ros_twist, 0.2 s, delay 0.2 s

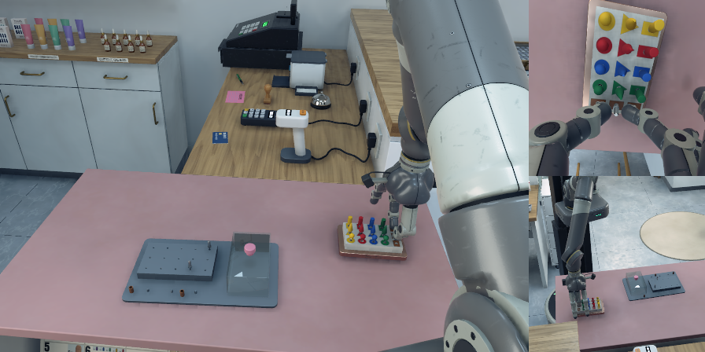R 593 -235 62, 7 -2 -100, 97 -23 7, 11, tips 0 -19 175, 30 100 173, 0 16 178, -30 100 174. Base. Camera -74 253 697, 81 -21 -55, -24 -97 1

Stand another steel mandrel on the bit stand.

twist: {linear: {x: 0.002, y: 0.041, z: 0.108}, angular: {x: 0.00, y: 0.00, z: 0.00}}
gripper: {position: 0.014}
thumb: {thumb_x: 0.000, thumb_y: 0.000, thumb_z: 0.000}
index: {index_x: 0.000, index_y: 0.021, index_z: -0.016}
middle: {middle_x: 0.000, middle_y: 0.000, middle_z: 0.000}
ring: {ring_x: 0.000, ring_y: 0.026, ring_z: -0.022}
cmd_vel: {linear: {x: 0.000, y: 0.000}, angular: {z: 0.00}}
